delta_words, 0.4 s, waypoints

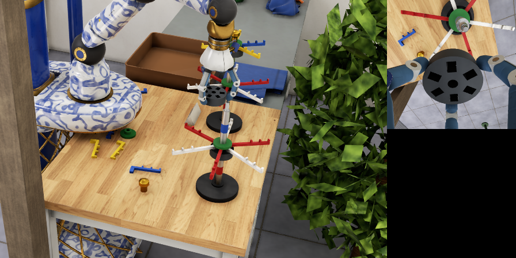R 111 758 1346, -1 100 2, 41 2 -91, 69, tips 0 -41 147, 38 22 148, -37 22 148. Base. Camera 1132, 4 55 84, 100 -7 0

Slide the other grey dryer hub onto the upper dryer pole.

R right 25 up 1 near 1 tipnear 2 ccw 2 close 15t500507499i492495498m508495499 B500500500
